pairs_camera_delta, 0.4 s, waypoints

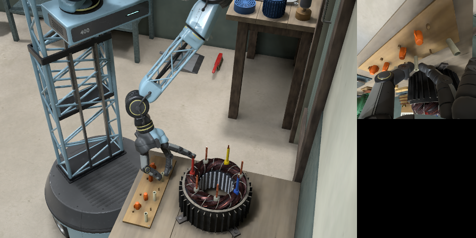R -61 194 1680, 29 89 36, 82 -43 39, 8, tips 0 -17 176, 30 124 158, 0 14 180, -30 125 157. Base. Camera 2140, 1 -73 -68

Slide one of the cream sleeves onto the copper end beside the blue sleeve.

position x=+0 y=-4 z=-3 grip=-8 thumb thumb_x=+0 thumb_y=+7 thumb_z=-3 index index_x=+0 index_y=-12 index_z=+9 middle middle_x=+0 middle_y=-12 middle_z=-6 ring ring_x=+0 ring_y=-9 ring_z=+8 | base forward=+0 left=+0 turn_left=+0.0
